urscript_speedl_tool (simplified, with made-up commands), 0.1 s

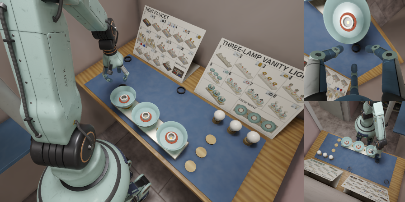R -194 576 552, 0 100 -1, -88 0 48, 62, tips 0 -39 147, 34 19 146, -34 19 146. Base. Camera 743, -4 82 57, 100 4 0

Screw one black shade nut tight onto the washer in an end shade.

speedl(in_tool([-0.104, 0.054, 0.066, 0.02, -0.07, -1.74]), a=5)
rq_move(144)
set_thumb([0.000, 0.000, 0.000])
set_index([0.000, 0.000, 0.000])
set_middle([0.000, 0.000, 0.000])
set_base([0.000, 0.000, 0.00])
